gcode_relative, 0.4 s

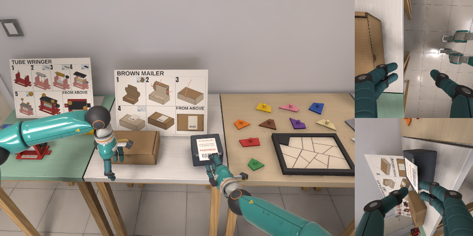R 572 -328 96, 89 30 -33, -34 -4 -94, 21, tips 0 -19 145, 12 19 147, -12 19 146. L 522 11 125, 2 -1 -100, -100 2 -2, 64, tips 0 41 145, 12 -40 146, -12 -39 146. Base. Camera -54 -275 840, 76 7 -64, 5 -100 -5

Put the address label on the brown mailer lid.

T1 G91 G1 X29.4 Y1.6 Z-13.6 A0.0 B0.0 C0.0 S8.6
T1 M100 (thumb) 0.0 6.8 -3.0
T1 M100 (index) 0.0 -5.0 -1.8
T1 M100 (middle) 0.0 -4.1 -1.3
T2 G91 G1 X0.0 Y0.0 Z0.0 A0.0 B0.0 C0.0 S63.9
